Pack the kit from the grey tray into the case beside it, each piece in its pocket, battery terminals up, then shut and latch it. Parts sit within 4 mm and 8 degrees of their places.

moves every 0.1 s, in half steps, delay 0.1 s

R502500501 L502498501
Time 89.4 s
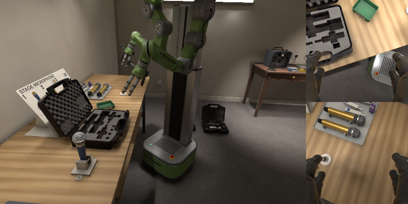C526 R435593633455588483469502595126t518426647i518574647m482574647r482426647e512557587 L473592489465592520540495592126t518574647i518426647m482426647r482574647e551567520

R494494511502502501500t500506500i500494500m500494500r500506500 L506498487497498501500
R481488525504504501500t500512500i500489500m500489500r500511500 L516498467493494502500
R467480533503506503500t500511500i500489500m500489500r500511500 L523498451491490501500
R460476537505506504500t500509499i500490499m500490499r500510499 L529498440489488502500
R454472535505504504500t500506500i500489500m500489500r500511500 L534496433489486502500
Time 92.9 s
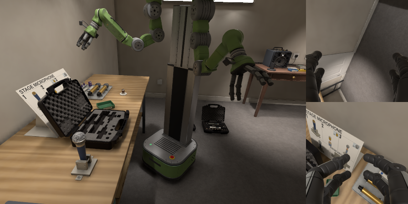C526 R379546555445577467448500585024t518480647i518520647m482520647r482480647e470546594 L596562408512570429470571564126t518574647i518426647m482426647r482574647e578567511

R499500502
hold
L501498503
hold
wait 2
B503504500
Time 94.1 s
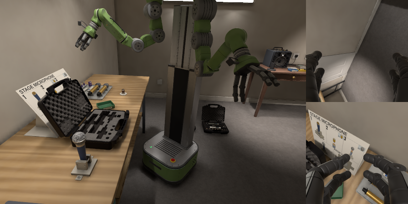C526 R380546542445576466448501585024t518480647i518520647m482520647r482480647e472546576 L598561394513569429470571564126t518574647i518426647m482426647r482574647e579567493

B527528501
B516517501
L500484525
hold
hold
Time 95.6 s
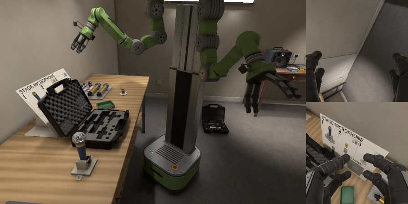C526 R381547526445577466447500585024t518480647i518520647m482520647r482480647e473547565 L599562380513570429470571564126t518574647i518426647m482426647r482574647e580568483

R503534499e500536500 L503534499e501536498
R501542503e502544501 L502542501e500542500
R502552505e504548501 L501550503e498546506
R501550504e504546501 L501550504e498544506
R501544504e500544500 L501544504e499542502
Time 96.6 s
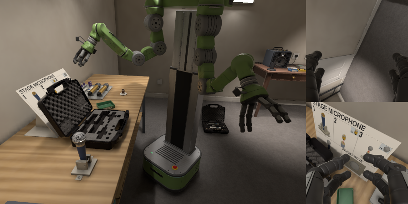C526 R381569526445577466447500585024t518480647i518520647m482520647r482480647e473569566 L599585379513570429470571564126t518574647i518426647m482426647r482574647e580590483

R501544503e500544500 L501542503e500544500
R501544503e500544500 L501542503e500544500
R501542503e500544500 L501542503e500544500
R499542502e498542499 L501542503e500542500
R500540500e498542499 L499540502e501542498
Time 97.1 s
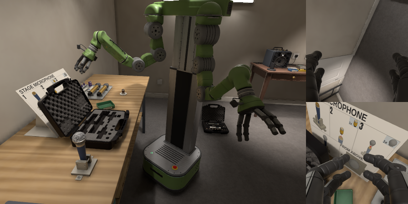C526 R381581526445577466447500585024t518480647i518520647m482520647r482480647e473581566 L599597379513570429470571564126t518574647i518426647m482426647r482574647e580602483

R502536501e496540499 L499536502e499542496
R501528503e494538498 L502528501e501540490
R501516503e496524499 L502516501e501524492
hold
hold
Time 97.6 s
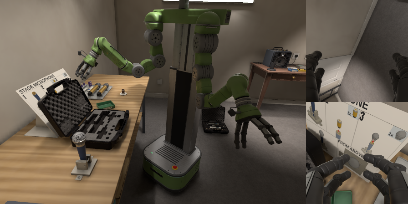C526 R381588526445577466447500585024t518480647i518520647m482520647r482480647e473589565 L599604379513570429470571564126t518574647i518426647m482426647r482574647e580609482

hold
hold
hold
R489504519500506500500t500502499i500499500m500499500r500501500
R477506543499512502500
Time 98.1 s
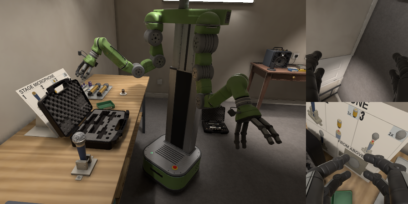C526 R380589527445577467449500586024t518480647i518520647m482520647r482480647e473589566 L599604379513570429470571564126t518574647i518426647m482426647r482574647e580609482

R462512567499518504500t500501500
R449518584498522506500i500499500m500499500r500501500
R443526595498526506500
R440532598498528506500
R440538598498528506500
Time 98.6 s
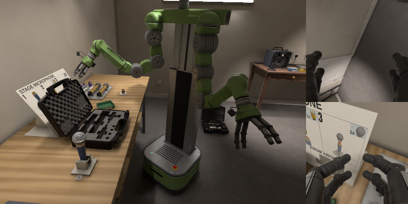C526 R367594549437574478467500595021t518481647i518519646m482519646r482481646e470591570 L599604379513570429470571564126t518574647i518426647m482426647r482574647e580609482

R442542598500528506500
R443548596500528506500
R444552593500526506500
R445556591500526506500
R447560590500526506500
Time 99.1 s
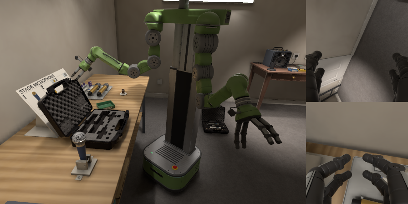C526 R351607574430571493491501600021t518481647i518518646m482518646r482482646e465593576 L599604379513570429470571564126t518574647i518426647m482426647r482574647e580609482

R452562583502524507500
R458560572502522507500
R469548551501516504500
R484538528501508503500
R495522513501504503500
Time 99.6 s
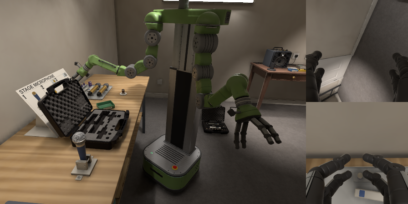C526 R340621591428569505506500600021t518481647i518518646m482518646r482482646e461594579 L599604379513570429470571564126t518574647i518426647m482426647r482574647e580609482

R501506503
hold
hold
hold
hold
R501512503
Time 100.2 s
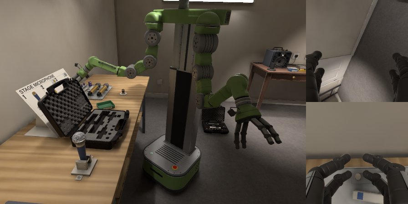C526 R340622591427568505507500600021t518481647i518518646m482518646r482482646e461595579 L599604379513570429470571564126t518574647i518426647m482426647r482574647e580609482

R501524503
R501532503
R501534503
R502530501
R502522501
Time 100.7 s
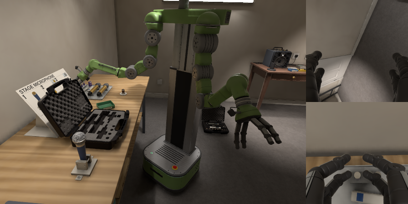C526 R340630591427568505507500600021t518481647i518518646m482518646r482482646e462597579 L599604379513570429470571564126t518574647i518426647m482426647r482574647e580609482

R502512501
hold
hold
R502498501t500503500i500497500m500497500r500502500
Rt500506500i500495500m500495500r500505500
hold
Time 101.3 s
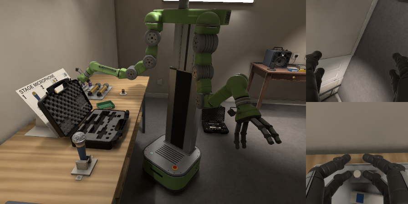C526 R340632591427568505507500600018t518483647i518517647m482517647r482482646e462597579 L599604379513570429470571564126t518574647i518426647m482426647r482574647e580609482

Rt500506500i500495500m500495500r500505500
Rt500506500i500495500m500495500r500505500
Rt500506500i500495500m500499500r500501500
Rt500506500i500495500m500500499r500500499
Ri500495500r500500499
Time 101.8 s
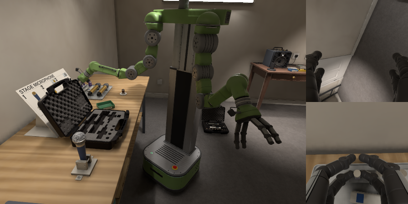C526 R340632591427568505507500600001t518493647i518510647m482514647r482486647e462597579 L599604379513570429470571564126t518574647i518426647m482426647r482574647e580609482

Ri500495500
Rt500503498i500495498m500493498r500507498
Ri500496497
Ri500496497
hold
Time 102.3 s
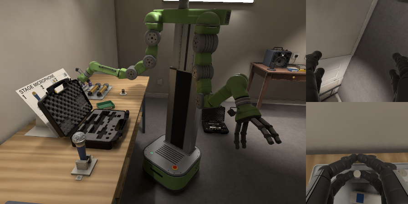C526 R340632591427568505507500600000t518495646i518508646m482513647r482487647e462597579 L599604379513570429470571564126t518574647i518426647m482426647r482574647e580609482

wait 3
R502496501
hold
R502498501
hold
hold
Ri500497498
R502486501e498504499
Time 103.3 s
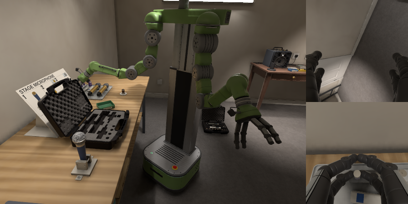C526 R340632591427568505507500600000t518495646i518508646m482513647r482487647e462597579 L599604379513570429470571564126t518574647i518426647m482426647r482574647e580609482

R502466501e497500501
R505440498e496490501
R512414491503496499500i500496499e492482499
R529420472507486492500
R554450443512474485500
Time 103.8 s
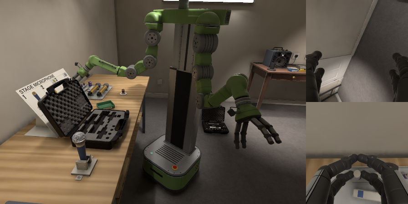C526 R343616588428570504503497600000t518495646i518508646m482513647r482487647e462595578 L599604379513570429470571564126t518574647i518426647m482426647r482574647e580609482

R572478421516466480500
R581492414517462476500
R582498412517460476500
R580500411516458478500
R576500410514458479500
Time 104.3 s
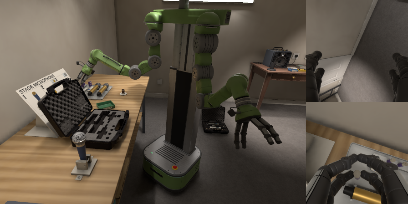C526 R364614566443582494468485594000t518495646i518508646m482513647r482487647e470594573 L599604379513570429470571564126t518574647i518426647m482426647r482574647e580609482

R577500408511458481500
R575500408509458482500
R575500408506458483500e517494483
R573500407506458483500e511496481
R574502405505458485500
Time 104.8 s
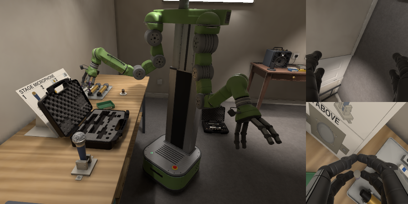C526 R384614541459590483434484574000t518495646i518508646m482513647r482487647e476593568 L599604379513570429470571564126t518574647i518426647m482426647r482574647e580609482

R572502404503460486500
R568500403500462487500
R569500401500462489500
R569502401500462489500
R567502400500462489500
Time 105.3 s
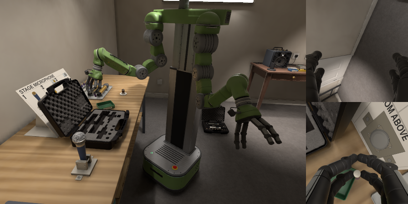C526 R403614515476593474412490546000t518495646i518508646m482513647r482487647e479591563 L599605379513570429470571564126t518574647i518426647m482426647r482574647e580609482

R565500400497464490500e497492471
R563500399494466492500e496496469
R559500398494468494500e494496464
R557500397496470494500e492494461
R558500395493470495500e492494457 Le501500498
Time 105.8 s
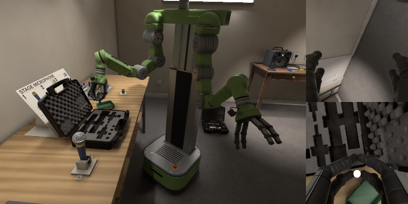C526 R419614487490594467402496518000t518495646i518508646m482513647r482487647e478589554 L599605379513570429470571564126t518574647i518426647m482426647r482574647e580610482

R556500395493472495500e492492455
R554500394493476495500e490492450 Le500498500
R550500393492478497500
R549500392492480497500
R547500391492482497500
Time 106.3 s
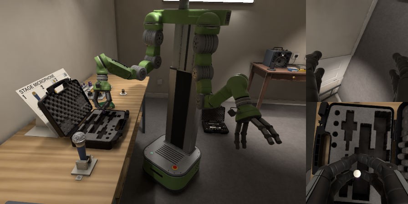C526 R434615458501592462400500496000t518495646i518508646m482513647r482487647e475586540 L599605379513570429470571564126t518574647i518426647m482426647r482574647e580610482

R545498391494484500500
R541498389494486500500
R537498388494488500500i500497498
R531502392494492500500
R527506399494494500500t500502499
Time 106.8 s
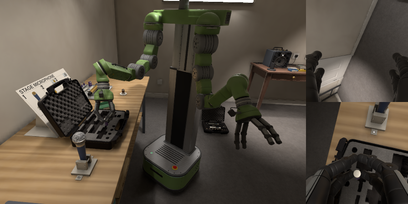C526 R444615428507591459401500484000t518495646i518508646m482513647r482487647e474576521 L599605379513570429470571564126t518574647i518426647m482426647r482574647e580610482

R521514423496496501500
R511522455
R506522483
R501512498
R499504504498500499500
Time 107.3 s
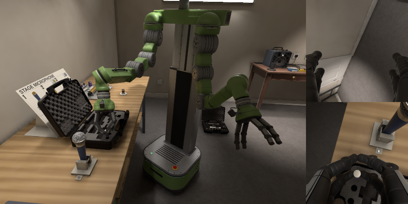C526 R447620416508590458402500482000t518495646i518508646m482513647r482487647e474572513 L599605379513570429470571564126t518574647i518426647m482426647r482574647e580610482

R499500504
hold
hold
R501498504
R502498507i500496499
R502502505
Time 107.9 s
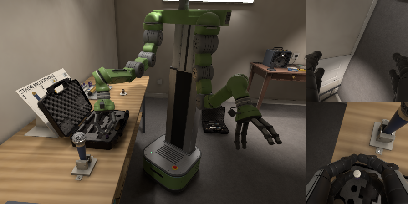C526 R447620416508590458402500482000t518495646i518508646m482513647r482487647e474573513 L599605379513570429470571564126t518574647i518426647m482426647r482574647e580610482

R502504501
R501504498
R500504500
R500506500
R501504503497500501500
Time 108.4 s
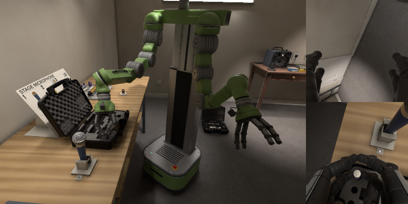C526 R448622416508590458402500482000t518495646i518508646m482513647r482487647e474573513 L599605379513570429470571564126t518574647i518426647m482426647r482574647e580610482

R499502508490500499500
R497504514480500497500
R497506520472500494500
R496506524467500493500
R496508524464500494500
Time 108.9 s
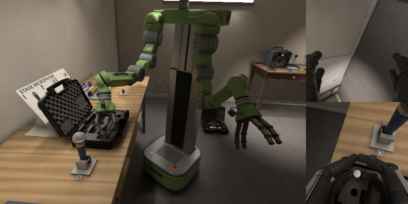C526 R447623419511580442402500482000t518495646i518508646m482513647r482487647e475584523 L599605379513570429470571564126t518574647i518426647m482426647r482574647e580610482

R496514522466500494500
R497518514478500496500
R500520506
R499518502
R499516502
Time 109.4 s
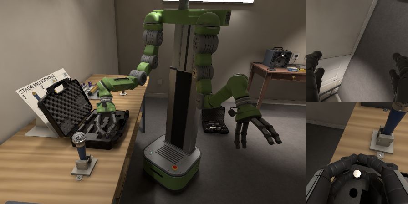C526 R447628421513570430402499482000t518495646i518508646m482513647r482487647e477592532 L599605379513570429470571564126t518574647i518426647m482426647r482574647e580610482

hold
R501502504
hold
hold
hold
hold
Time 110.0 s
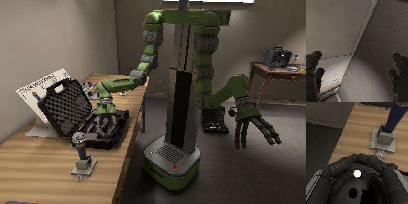C526 R447629421513570429402499482000t518495646i518508646m482513647r482487647e477592532 L599605379513570429470571564126t518574647i518426647m482426647r482574647e580610482

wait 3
Rt500501499i500498499m500495498r500505498
Rt500495500i500503500m500499499r500501499
Rt500489501i500509501m500503500r500497500
R499500504t500488501i500510501m500504500r500495500
Rt500492500m500504500
Ri500503500m500504501r500495501
Rm500504501
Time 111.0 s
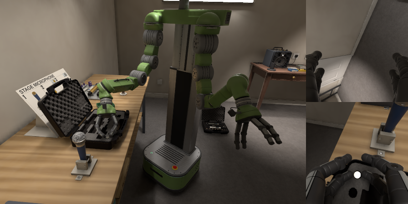C526 R447629421513570430402499482019t518482647i518518647m482516646r482484646e477592532 L599605379513570429470571564126t518574647i518426647m482426647r482574647e580610482

Rr500496501
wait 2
R501478504
R495456513i500501500m500503500r500497501
R482446545501502498500m500501500r500500501
R468452578503504499500m500499500r500501500
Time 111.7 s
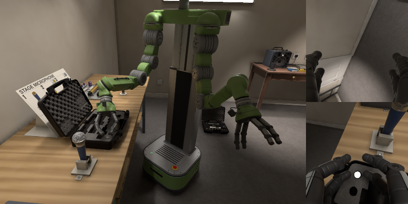C526 R446623423512570430402500482020t518482646i518518647m482520647r482479647e477592534 L599605379513570429470571564126t518574647i518426647m482426647r482574647e580610482

R459458600503504499500r500502499e495516549 Le500498500
R455464609505504498500
R452472612507506498500
R450474612507510498500
R448478611508512496500
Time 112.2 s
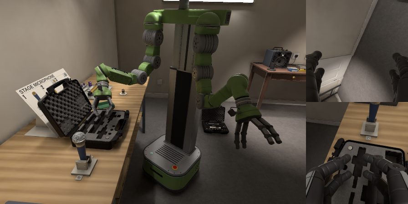C526 R434614450509572432401501488021t518482646i518519647m482519647r482481646e477595549 L599604379513570429470571564126t518574647i518426647m482426647r482574647e580609482

R446480612510514495500
R446482612510516495500
R446482612510518497500
R444486612511520498500e494494530
R442488611512522496500e491492526
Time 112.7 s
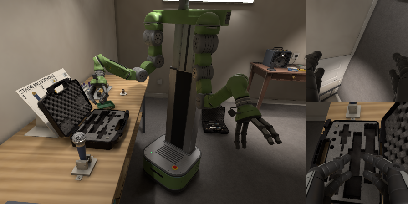C526 R420609480502577436400504503021t518482646i518519647m482519647r482481646e477593559 L599605379513570429470571564126t518574647i518426647m482426647r482574647e580610482

R441490608512524496500e488492523
R440492610513526498500
R440496610513528498500
R440496610513532498500
R439498608511534500500
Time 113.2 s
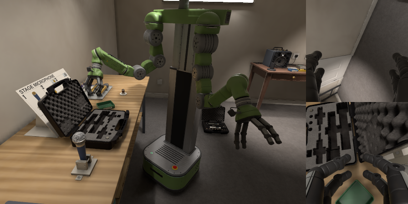C526 R404607509490583446404506527021t518482646i518519647m482519647r482481646e474591566 L599605379513570429470571564126t518574647i518426647m482426647r482574647e580609482

R439500608510536501500
R437502607510538501500
R437504607510538501500e481502519
R435506606509540505500e479508518 Le499504496
R435508606506542506500e483510519 Le501500498
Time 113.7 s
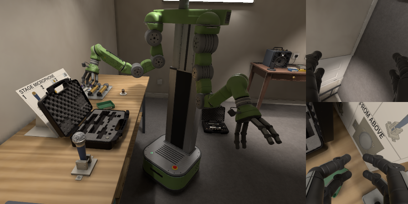C526 R387608537474587459418502557021t518482646i518519647m482519647r482481646e470591571 L599605379513570429470571564126t518574647i518426647m482426647r482574647e580610482

R434508604504544508500
R434512604503546510500
R434514604502548511500
R434514604502548513500
R433516601500548517500
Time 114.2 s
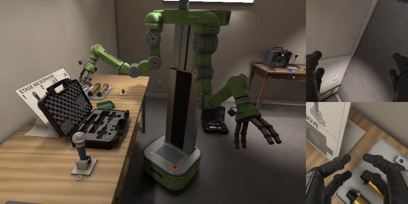C526 R368612565454585475447496585021t518482646i518519647m482519647r482481646e466592577 L599604379513570429470571564126t518574647i518426647m482426647r482574647e580610482

R433518601497548520500
R431520599495548521500
R432524597492548523500
R435524594491544525500
R441524583491540525500
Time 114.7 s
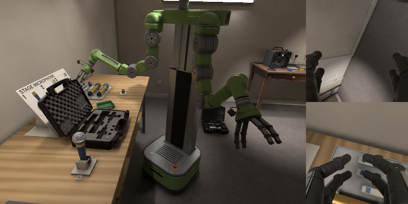C526 R350617591435576495488496599021t518482646i518519647m482519647r482481646e462595582 L599604379513570429470571564126t518574647i518426647m482426647r482574647e580610482

R458524559494530517500
R476524538498520512500
R490514518
R498504506
hold
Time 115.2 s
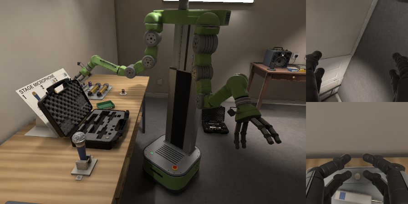C526 R341623603427569505507500600021t518482646i518519647m482519647r482481646e460596583 L599604379513570429470571564126t518574647i518426647m482426647r482574647e580610482

hold
hold
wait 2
R501498498
hold
hold
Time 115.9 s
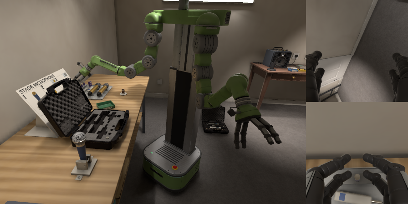C526 R341623602427568505507500600021t518482646i518519647m482519647r482481646e460596583 L599604379513570429470571564126t518574647i518426647m482426647r482574647e580610482

hold
R504510501
R504522501
R504532501
R502534501
R502530501
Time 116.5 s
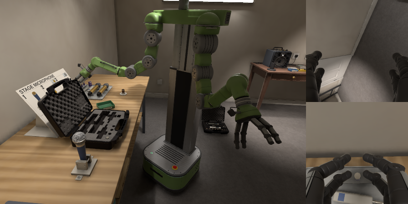C526 R341628602427568505507500600021t518482646i518519647m482519647r482481646e462597583 L599604379513570429470571564126t518574647i518426647m482426647r482574647e580610482

R502522501
R502512501
hold
hold
Rt500502500i500497500m500497500r500502500
Rt500504500i500495500m500494500r500504500
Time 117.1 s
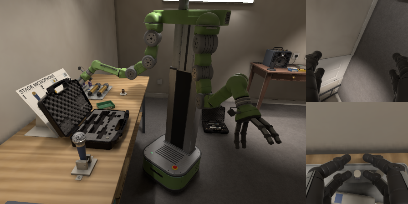C526 R341632602427568505507500600020t518482646i518518647m482518647r482482646e462598583 L599604379513570429470571564126t518574647i518426647m482426647r482574647e580610482

Rt500504500i500495500r500504500
Rt500504500i500495500m500494500r500504500
Rt500504500i500495500m500494500r500504500
Rt500504500i500495500m500499499r500500501
Rt500504500i500494500r500500499
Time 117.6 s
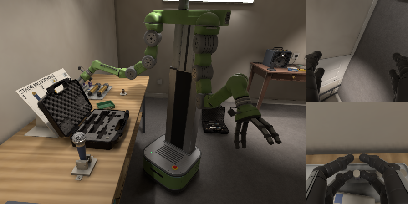C526 R341632602427568505507500600006t518489646i518511647m482513648r482485647e462598583 L599604379513570429470571564126t518574647i518426647m482426647r482574647e580610482

Rt500504500i500494500m500500499r500500499
Rt500504501i500495500
Rt500504500
Rt500502498i500495497m500495498r500505498
Rt500502498i500494497m500494498
hold
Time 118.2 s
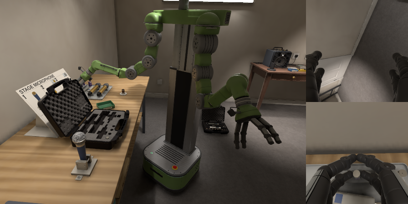C526 R341632602427568505507500600000t518493646i518506647m482512646r482485646e462598583 L599604379513570429470571564126t518574647i518426647m482426647r482574647e580610482

Rr500505499
hold
R502494501
R502476501
R502452501
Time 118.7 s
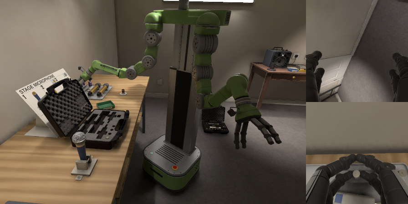C526 R341631602427568505507500600000t518492646i518505647m482512646r482485646e462598583 L599604379513570429470571564126t518574647i518426647m482426647r482574647e580610482

R506422496
R514404484499498497500
R529410453499490497500e501490490 Le500498500
R545428425499484496500e517498483
R555442409500480494500e523500476
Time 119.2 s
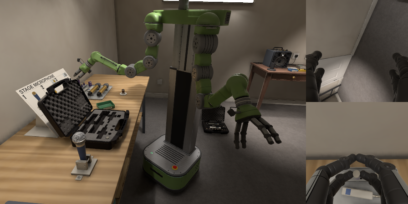C526 R346611595427569502503500600000t518492646i518505647m482512646r482485646e463595581 L599604379513570429470571564126t518574647i518426647m482426647r482574647e580609482

R559448404501478492500
R560458402501478492500
R560460400500476494500
R561464399500476494500
R561468399501476492500
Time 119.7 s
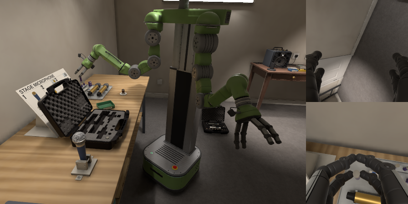C526 R361599569432572489483499599000t518492646i518505647m482512646r482485646e470594574 L599605379513570429470571564126t518574647i518426647m482426647r482574647e580609483

R562472397501476492500
R560474396501476492500
R562478397501476492500t500502499i500496498
R562482395501476492500e511492474
R562486395501476492500e507494473
